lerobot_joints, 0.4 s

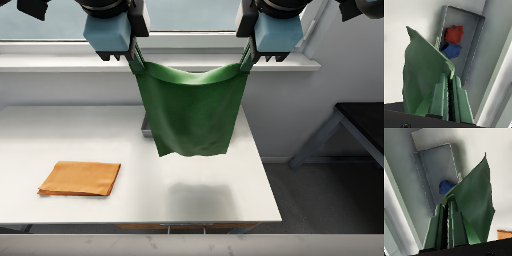R joints 137 32 -83 110 93 -97 -12, 464 -112 1237, 47 0 -88, -88 0 -47, 4. L joints 145 32 -93 109 -83 89 -13, 466 111 1236, 46 0 -89, 89 0 46, 4. Torso joints 463. Base. Head 0 48. Camera 154 0 1380, 67 0 -74, 0 -100 0
{"right_j1.pos": 137.1, "right_j2.pos": 32.2, "right_j3.pos": -82.9, "right_j4.pos": 110.1, "right_j5.pos": 92.6, "right_j6.pos": -96.6, "right_j7.pos": -12.0, "right_grip.pos": 4, "left_j1.pos": 145.5, "left_j2.pos": 32.1, "left_j3.pos": -93.2, "left_j4.pos": 109.3, "left_j5.pos": -82.5, "left_j6.pos": 89.2, "left_j7.pos": -13.0, "left_grip.pos": 4, "t1.pos": 463.4, "forward.pos": 0.0, "left.pos": 0.0, "turn_left.pos": 0.0, "pan.pos": 0.0, "tilt.pos": 48.0}

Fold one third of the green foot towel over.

{"right_j1.pos": 133.0, "right_j2.pos": 30.2, "right_j3.pos": -84.9, "right_j4.pos": 102.6, "right_j5.pos": 87.1, "right_j6.pos": -93.4, "right_j7.pos": -18.4, "right_grip.pos": 1, "left_j1.pos": 141.1, "left_j2.pos": 31.1, "left_j3.pos": -95.3, "left_j4.pos": 102.6, "left_j5.pos": -87.3, "left_j6.pos": 86.4, "left_j7.pos": -18.4, "left_grip.pos": 0, "t1.pos": 463.3, "forward.pos": 0.1, "left.pos": 0.0, "turn_left.pos": 0.0, "pan.pos": 0.0, "tilt.pos": 47.9}
